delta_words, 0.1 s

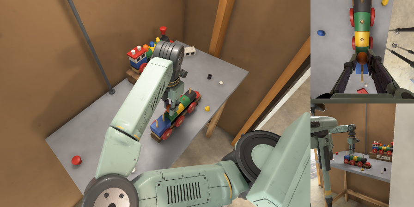R 13 531 367, 0 100 0, 73 0 -69, 26. Base. Camera 667, -7 81 59, 100 9 0

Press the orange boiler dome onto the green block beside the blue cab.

R down 9 tipaway 0 close 9 B500500500
